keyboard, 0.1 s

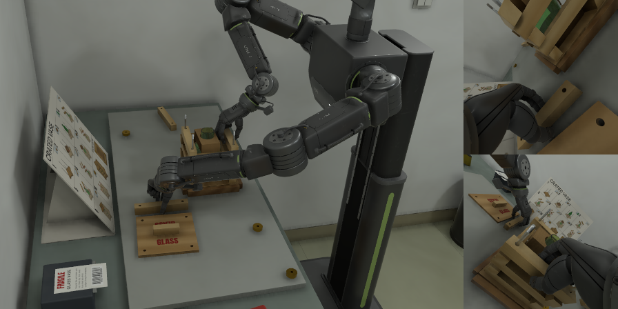R 30 796 1364, -6 100 -1, -97 -6 -25, 18, tips 13 24 104, 20 54 105, 6 54 106, -8 36 47, -18 35 42. L -155 912 1174, -18 98 -4, 23 0 -97, 36, tips 13 -15 104, 20 -63 105, 5 -63 105, -8 -34 55, -18 -33 50. Base. Camera 1788, 3 53 85, 100 -5 0

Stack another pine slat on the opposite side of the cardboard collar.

R> d1 k1 j2 index 0 2 0 middle 0 2 0
